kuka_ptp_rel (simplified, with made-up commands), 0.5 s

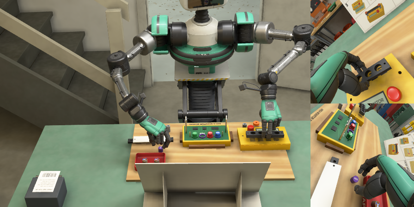R joints 88 40 -80 59 115 -68 -62, 627 -195 55, 2 2 -100, 27 96 3, 31, tips 15 23 125, 24 70 125, 7 70 126, -10 41 66, -21 39 60. L joints 115 56 -114 102 66 -54 57, 593 237 78, 0 0 -100, -100 -2 0, 24, tips 14 -26 124, 24 -65 125, 6 -65 125, -10 -43 56, -22 -42 51. Torso joints 233. Base. Camera 2077 -63 1151, -85 -8 -53, -6 100 -6

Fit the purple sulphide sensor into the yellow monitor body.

R: PTP_REL {A1 0.10, A2 0.38, A3 -0.31, A4 1.85, A5 -0.74, A6 0.65, A7 2.03}
R: GRIP(33.8)
R: SET_thumb({thumb_x -0.1, thumb_y -1.1, thumb_z 0.0})
R: SET_index({index_x 0.0, index_y 2.0, index_z 0.0})
R: SET_middle({middle_x -1.0, middle_y 1.0, middle_z 0.0})
L: GRIP(9.3)
L: SET_thumb({thumb_x 1.2, thumb_y 0.0, thumb_z 0.0})
